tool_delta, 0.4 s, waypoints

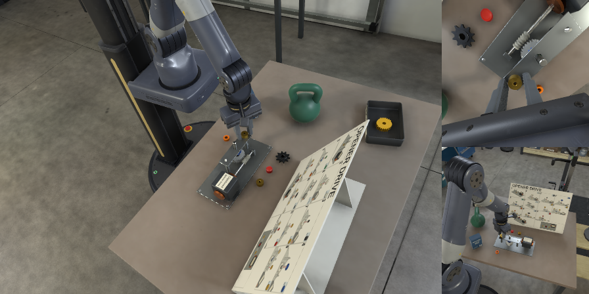R -49 724 627, 0 100 0, -91 0 -41, 28. Base. Camera 1541, -13 77 62, 99 17 0

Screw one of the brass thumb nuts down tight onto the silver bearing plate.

R500500500500500499472 B500500500
